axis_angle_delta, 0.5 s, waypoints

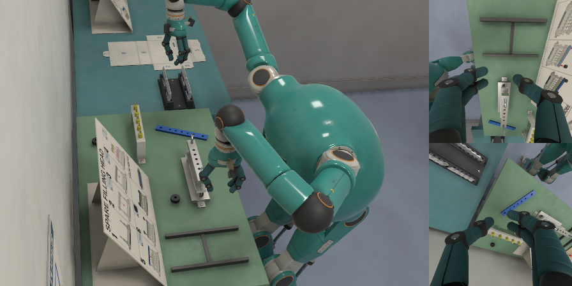R 357 -420 237, 2 15 -99, -42 90 13, 22, tips 0 -20 145, 12 19 147, -12 19 147. L 407 164 193, 0 0 -100, 98 -17 0, 42, tips 0 30 146, 12 -29 147, -12 -29 147. Base. Camera 856 1053 1202, -32 -69 -65, -93 35 8

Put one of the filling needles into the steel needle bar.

right position: 8.1 3.6 -5.5; rotation: 0.07 -0.09 0.99 27.5; gripper: 2.2; thumb: 0.0 0.0 0.0; index: 0.0 0.0 0.0; middle: 0.0 0.0 0.0
left position: 0.0 0.0 0.0; gripper: 4.2; thumb: 0.0 0.0 0.0; index: 0.0 0.0 0.0; middle: 0.0 0.0 0.0
base: 0.0 0.0 0.0
